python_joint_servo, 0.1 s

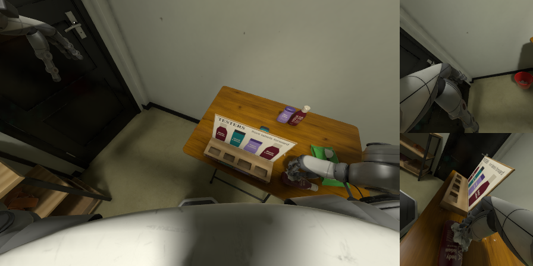R joints -12 111 -46 122 -145 -16 -153, 270 -426 49, 9 8 -99, 70 71 12, 0, tips 17 42 135, 25 54 136, 7 53 136, -11 51 132. L joints 40 73 -6 127 71 -99 48, 565 385 400, 0 0 -100, -100 0 0, 104, tips 9 10 133, 25 -112 135, 6 -113 135, -11 -113 131. Torso joints 692. Base. Camera 124 -5 637, 55 -4 -84, -7 -100 0
right.servo_j([-0.207, 1.932, -0.811, 2.129, -2.524, -0.286, -2.670])
right.gripper.move(0.000)
right.move_thumb(0.017, 0.042, 0.135)
right.move_index(0.025, 0.054, 0.136)
right.move_middle(0.007, 0.053, 0.136)
right.move_ring(-0.011, 0.051, 0.132)
left.servo_j([0.699, 1.279, -0.108, 2.221, 1.243, -1.723, 0.841])
left.gripper.move(0.104)
left.move_thumb(0.009, 0.010, 0.133)
left.move_index(0.025, -0.112, 0.135)
left.move_middle(0.006, -0.113, 0.135)
left.move_ring(-0.011, -0.113, 0.131)
torso.move(0.692)
base.move(0.000, 0.000, 0.000)

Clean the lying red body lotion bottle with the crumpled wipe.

right.servo_j([-0.207, 1.916, -0.811, 2.153, -2.473, -0.255, -2.732])
right.move_thumb(0.019, 0.059, 0.129)
right.move_index(0.022, 0.044, 0.132)
right.move_middle(0.006, 0.047, 0.133)
left.servo_j([0.700, 1.279, -0.109, 2.220, 1.243, -1.723, 0.841])
base.move(0.000, 0.000, 0.001)
